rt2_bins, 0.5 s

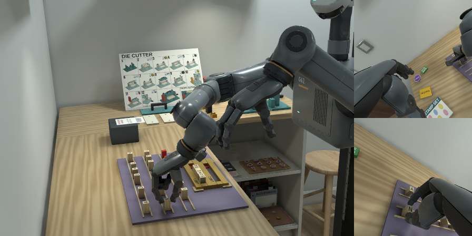R 639 110 868, 0 1 -100, 94 -34 0, 6, tips 17 31 124, 25 62 125, 6 43 75, -13 40 67. L 504 337 1111, 0 0 -100, -100 0 0, 96, tips 17 13 122, 29 -106 123, 6 -107 125, -18 -107 121. Camera 875 1170 1449, -24 -92 -31, -96 26 -4

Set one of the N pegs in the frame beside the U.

0 128 128 125 128 128 128 255 128 132 127 128 124 127 128 128 126 128 128 126 128 128 128 128 128 128 0 128 128 128 128 128 128 128 128 128 128 128 128
